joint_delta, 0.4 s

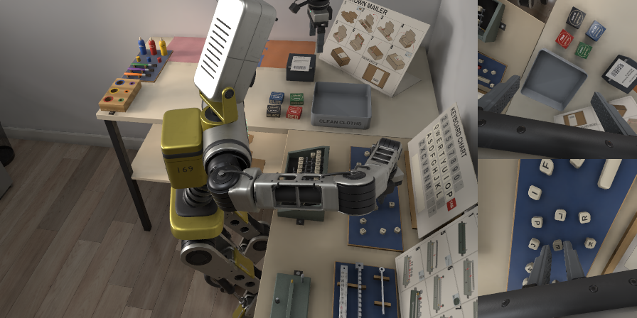R joints 104 24 -117 87 -75 69 -45, 484 -107 35, 0 0 -100, 98 22 0, 20. L joints -13 129 26 88 128 -99 15, 388 392 316, 0 0 -100, 0 100 0, 110. Torso joints 377. Base. Camera 73 -932 1051, 1 73 -69, 99 -7 -7

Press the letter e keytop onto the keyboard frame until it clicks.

R487495492499485486508480 B500500500
